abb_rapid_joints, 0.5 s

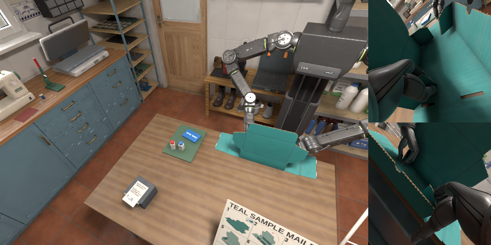R joints 33 68 -84 117 162 32 -94, 407 -220 902, 22 9 -97, 90 37 24, 81, tips 13 -10 103, 17 91 104, 4 90 105, -11 90 102, -24 88 86. L joints 62 21 -104 73 79 -21 -9, 505 -10 864, -1 -6 -100, -45 89 -5, 0, tips 14 -36 102, 14 -45 104, 4 -44 104, -10 -42 101, -23 -43 91. Torso joints 874. Base. Camera 1258 -70 1832, -55 -43 -71, -53 84 -9
T_ROB_R: MoveAbsJ [32.5,67.8,-84.3,116.7,161.7,32.2,-94.3], vmax, fine, tool0;
T_ROB_R: g_MoveTo 80.6;
T_ROB_R: Set_thumb [12.8,-10.2,103.4];
T_ROB_R: Set_index [17.4,90.9,103.5];
T_ROB_R: Set_middle [3.7,89.9,105.4];
T_ROB_R: Set_ring [-10.6,90.1,102.0];
T_ROB_R: Set_little [-23.6,88.0,85.7];
T_ROB_L: MoveAbsJ [62.0,21.4,-104.4,73.0,78.5,-20.7,-9.1], vmax, fine, tool0;
T_ROB_L: g_MoveTo 0.0;
T_ROB_L: Set_thumb [14.0,-35.9,102.3];
T_ROB_L: Set_index [13.9,-45.2,104.4];
T_ROB_L: Set_middle [4.0,-44.4,103.9];
T_ROB_L: Set_ring [-9.7,-42.4,101.3];
T_ROB_L: Set_little [-23.1,-43.4,91.1];
Set_torso [873.6];
Set_base [0.0,0.0,0.0];

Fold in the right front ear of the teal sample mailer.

T_ROB_R: MoveAbsJ [42.0,67.7,-96.1,119.9,163.8,36.6,-92.6], vmax, fine, tool0;
T_ROB_R: Set_thumb [12.8,-9.6,103.6];
T_ROB_R: Set_index [17.9,90.6,103.7];
T_ROB_R: Set_middle [3.6,90.0,105.4];
T_ROB_R: Set_ring [-10.7,89.5,101.9];
T_ROB_R: Set_little [-23.7,87.8,85.8];
T_ROB_L: MoveAbsJ [61.1,20.5,-104.7,71.5,79.3,-20.4,-10.1], vmax, fine, tool0;
T_ROB_L: Set_thumb [17.1,-61.6,87.6];
T_ROB_L: Set_index [16.9,-30.3,97.9];
T_ROB_L: Set_middle [4.2,-38.4,101.2];
T_ROB_L: Set_ring [-9.8,-40.3,100.6];
T_ROB_L: Set_little [-23.2,-43.4,91.2];
Set_base [0.1,-0.1,0.0];
